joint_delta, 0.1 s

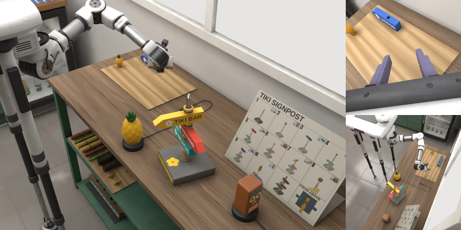R joints -25 108 106 107 114 104 -132, 779 -78 152, 47 60 -64, 79 -62 0, 50. Torso joints 671. Base. Camera -100 -1319 1035, 48 63 -61, 80 -60 1

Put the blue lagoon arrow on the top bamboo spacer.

R492476527424500506489500 B500500500
